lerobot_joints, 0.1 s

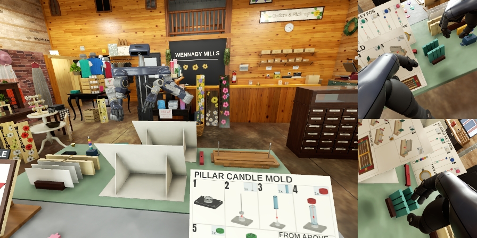R joints 43 23 -29 122 30 -96 -22, 458 -242 1086, 17 -7 -98, 91 40 13, 25, tips 15 27 124, 23 67 125, 6 67 125, -10 40 66, -21 39 60. L joints 28 62 -71 117 51 -81 58, 400 -34 1127, -15 -31 -94, -91 42 0, 96, tips 15 12 123, 24 -105 124, 6 -106 125, -10 -40 66, -22 -39 60. Torso joints 698. Base. Camera 1718 -162 1446, -91 28 -30, 30 95 -3
{"right_j1.pos": 43.3, "right_j2.pos": 22.6, "right_j3.pos": -29.4, "right_j4.pos": 121.5, "right_j5.pos": 29.6, "right_j6.pos": -96.3, "right_j7.pos": -22.0, "right_grip.pos": 26, "right_thumb_x.pos": 14.7, "right_thumb_y.pos": 26.6, "right_thumb_z.pos": 124.2, "right_index_x.pos": 23.4, "right_index_y.pos": 66.6, "right_index_z.pos": 125.5, "right_middle_x.pos": 5.9, "right_middle_y.pos": 66.9, "right_middle_z.pos": 125.2, "right_ring_x.pos": -9.9, "right_ring_y.pos": 40.5, "right_ring_z.pos": 66.0, "right_little_x.pos": -21.2, "right_little_y.pos": 39.0, "right_little_z.pos": 59.7, "left_j1.pos": 28.4, "left_j2.pos": 62.3, "left_j3.pos": -71.4, "left_j4.pos": 117.5, "left_j5.pos": 51.5, "left_j6.pos": -81.2, "left_j7.pos": 58.2, "left_grip.pos": 100, "left_thumb_x.pos": 15.0, "left_thumb_y.pos": 12.3, "left_thumb_z.pos": 123.0, "left_index_x.pos": 23.9, "left_index_y.pos": -105.4, "left_index_z.pos": 124.4, "left_middle_x.pos": 6.0, "left_middle_y.pos": -106.1, "left_middle_z.pos": 125.3, "left_ring_x.pos": -10.1, "left_ring_y.pos": -39.8, "left_ring_z.pos": 66.3, "left_little_x.pos": -21.6, "left_little_y.pos": -39.0, "left_little_z.pos": 60.1, "t1.pos": 697.8, "forward.pos": 0.0, "left.pos": 0.0, "turn_left.pos": 0.0}

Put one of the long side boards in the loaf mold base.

{"right_j1.pos": 50.6, "right_j2.pos": 29.1, "right_j3.pos": -38.8, "right_j4.pos": 114.9, "right_j5.pos": 44.5, "right_j6.pos": -93.8, "right_j7.pos": -36.7, "right_grip.pos": 26, "right_thumb_x.pos": 14.7, "right_thumb_y.pos": 26.4, "right_thumb_z.pos": 124.2, "right_index_x.pos": 23.4, "right_index_y.pos": 66.8, "right_index_z.pos": 125.5, "right_middle_x.pos": 5.9, "right_middle_y.pos": 66.3, "right_middle_z.pos": 125.3, "right_ring_x.pos": -10.0, "right_ring_y.pos": 40.9, "right_ring_z.pos": 66.1, "right_little_x.pos": -20.5, "right_little_y.pos": 39.0, "right_little_z.pos": 59.7, "left_j1.pos": 28.4, "left_j2.pos": 62.3, "left_j3.pos": -71.4, "left_j4.pos": 117.5, "left_j5.pos": 51.5, "left_j6.pos": -81.2, "left_j7.pos": 58.3, "left_grip.pos": 100, "left_thumb_x.pos": 15.0, "left_thumb_y.pos": 11.9, "left_thumb_z.pos": 123.1, "left_index_x.pos": 23.1, "left_index_y.pos": -105.6, "left_index_z.pos": 124.3, "left_middle_x.pos": 6.0, "left_middle_y.pos": -106.2, "left_middle_z.pos": 125.3, "left_ring_x.pos": -10.2, "left_ring_y.pos": -39.9, "left_ring_z.pos": 66.3, "left_little_x.pos": -21.6, "left_little_y.pos": -39.2, "left_little_z.pos": 59.6, "t1.pos": 698.0, "forward.pos": 0.0, "left.pos": 0.0, "turn_left.pos": 0.0}
